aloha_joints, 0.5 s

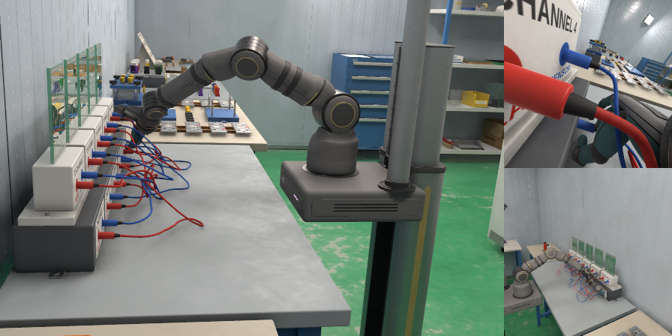R joints -3 55 -32 77 -28 29 123, 600 -282 32, 46 -13 -88, -21 -98 3, 17, tips 13 18 91, 14 61 92, 5 36 59. Torso joints 537. Base. Camera 505 1410 439, -16 -95 -26, -99 15 5
[-0.052, 0.962, -0.565, 1.349, -0.494, 0.503, 2.142, 0.22, 0.013, 0.018, 0.091, 0.014, 0.061, 0.092, 0.005, 0.036, 0.059, 0.537, 0.000, 0.000, 0.000]

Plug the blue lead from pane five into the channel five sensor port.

[-0.111, 0.674, -0.625, 1.628, -0.567, 0.398, 2.028, 0.37, 0.014, 0.008, 0.090, 0.013, 0.066, 0.091, 0.005, 0.036, 0.062, 0.537, 0.000, 0.000, 0.000]
